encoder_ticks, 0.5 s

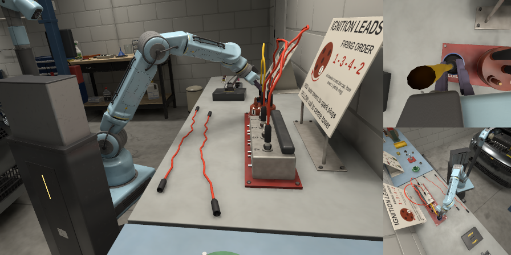R joints 65 29 29 83 -51 43 29, 495 -490 139, 34 -55 -76, -85 -53 0, 16. Torso joints 300. Base. Camera -602 -761 409, 81 46 -37, 46 -88 -9
2791,2376,2382,2994,1469,2534,2373,16,300,0,0,2048

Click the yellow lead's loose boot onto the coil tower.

2787,2382,2375,3002,1470,2525,2380,0,299,0,0,2048
